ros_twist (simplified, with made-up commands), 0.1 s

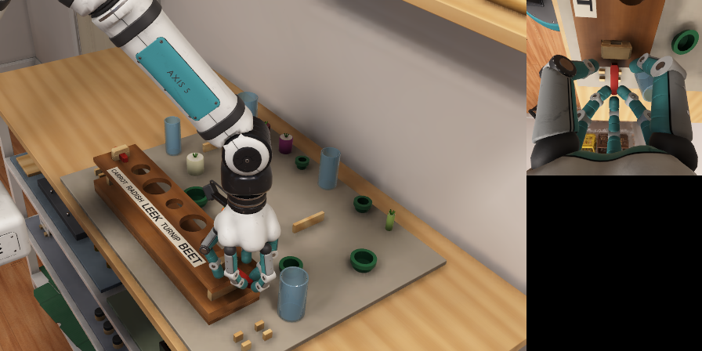R 453 -278 979, 1 -4 -100, 64 -77 4, 40, tips 0 -49 147, 46 -15 147, 8 8 148, -14 18 147, -11 -5 148. Base. Camera 3 -905 1729, 49 65 -58, 82 -58 4

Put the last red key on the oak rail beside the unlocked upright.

twist: {linear: {x: -0.001, y: 0.032, z: -0.013}, angular: {x: 0.00, y: 0.00, z: 0.00}}
gripper: {position: 0.024}
thumb: {thumb_x: 0.000, thumb_y: 0.000, thumb_z: 0.000}
index: {index_x: 0.000, index_y: 0.000, index_z: 0.000}
middle: {middle_x: 0.000, middle_y: 0.000, middle_z: 0.000}
ring: {ring_x: 0.000, ring_y: 0.000, ring_z: 0.000}
little: {little_x: 0.000, little_y: 0.000, little_z: 0.000}
cmd_vel: {linear: {x: 0.000, y: 0.000}, angular: {z: 0.00}}
